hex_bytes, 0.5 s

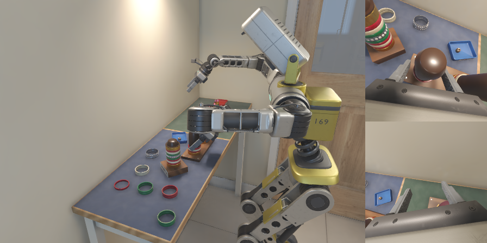R 24 445 1464, -67 74 4, 5 -1 100, 76. L 36 578 1036, -64 74 17, 26 0 97, 76. Base. Camera 640, -1 41 91, 100 3 0

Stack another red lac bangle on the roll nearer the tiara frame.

8008008008008008004F79997A24E17E080281E4F0800800800
